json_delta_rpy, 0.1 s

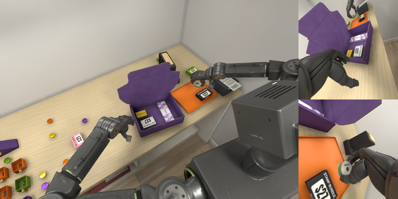R 585 -250 94, 13 -22 -97, 82 57 -2, 41, tips 12 14 105, 18 67 105, 3 68 105, -11 62 102, -23 63 92. L 429 242 132, 0 0 -100, -71 71 0, 60, tips 12 -3 105, 17 -75 105, 3 -75 105, -10 -76 102, -23 -77 91. Base. Camera 25 287 865, 57 -22 -79, -38 -92 -2

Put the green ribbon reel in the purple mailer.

{"right": {"position": {"x": -13.8, "y": 23.0, "z": 3.8}, "rotation": {"roll": 0.1, "pitch": -0.1, "yaw": -4.9}, "grip": 0.33}}
